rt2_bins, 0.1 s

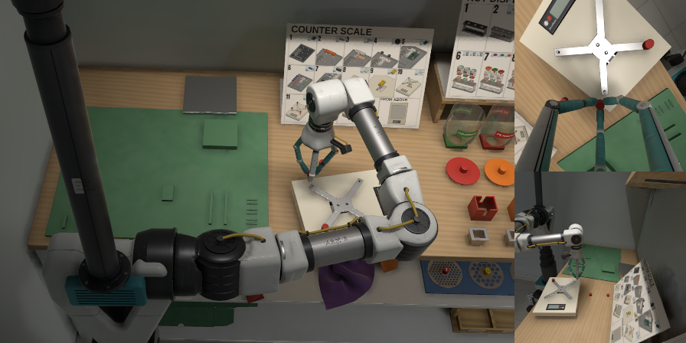R 469 -441 873, 0 -1 -100, -35 94 -1, 12, tips 0 -12 198, 11 6 199, -11 7 198. Base. Camera -463 -222 2161, 59 -5 -81, -2 -100 5

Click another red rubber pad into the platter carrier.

0 125 127 124 128 128 132 255 128 128 128 128 128 128 128 128 128 128 128 128
